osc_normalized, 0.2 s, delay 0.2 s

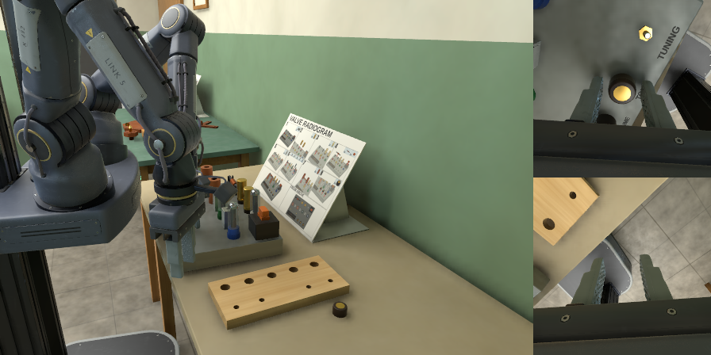R 283 -419 163, 0 0 -100, -45 -89 0, 38. L 295 -106 71, 0 0 -100, -92 -40 0, 41. Base. Camera 292 -1012 538, 21 91 -35, 97 -22 1

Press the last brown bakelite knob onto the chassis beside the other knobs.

[0.232, 0.004, -0.074, 0.003, 0.002, 0.013, 0.09, 0.028, 0.130, 0.193, 0.003, 0.003, 0.167, 0.25, 0.000, 0.000, 0.000]
